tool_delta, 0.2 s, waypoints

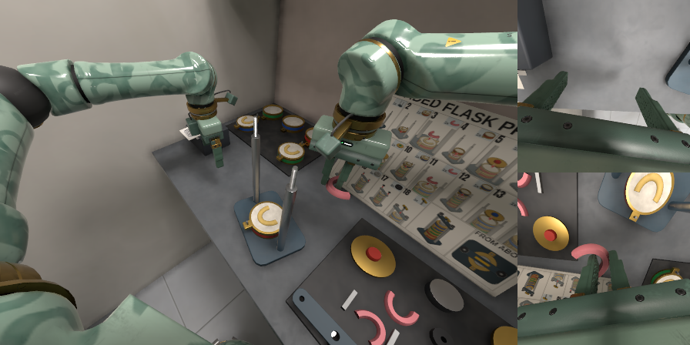R 148 288 259, 1 100 -1, -87 1 50, 17. L -135 358 434, -1 100 1, 49 1 -87, 102. Base. Camera 455, 0 72 70, 100 0 0

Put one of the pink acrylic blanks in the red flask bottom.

R504545481500499481493 L500500500500500500500 B500500500
